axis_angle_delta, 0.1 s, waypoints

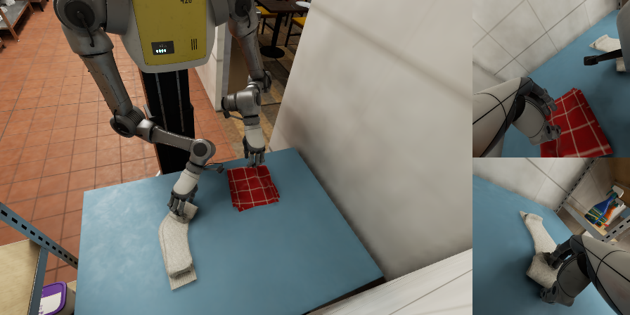R 443 -117 861, 8 -13 -99, 52 -84 15, 48, tips 13 19 134, 25 83 135, 7 83 135, -11 82 131. L 417 162 972, 0 0 -100, -99 14 0, 28, tips 15 -28 134, 25 -73 136, 7 -73 135, -11 -73 132. Base. Camera 872 -219 1642, -54 38 -75, 48 87 10

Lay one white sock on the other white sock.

right position: 0.2 -0.3 -0.2; rotation: -0.90 -0.44 0.01 1.1; gripper: 3.9; thumb: 0.1 0.5 0.0; index: 0.0 -0.5 0.0; middle: 0.0 -0.3 0.0; ring: 0.0 -0.5 0.0
left position: 0.0 0.0 0.0; rotation: -0.14 -0.14 -0.98 0.3; gripper: 2.9; thumb: 0.0 0.0 0.0; index: 0.0 -0.1 0.0; middle: 0.0 0.0 0.0
base: 0.0 -0.1 0.0
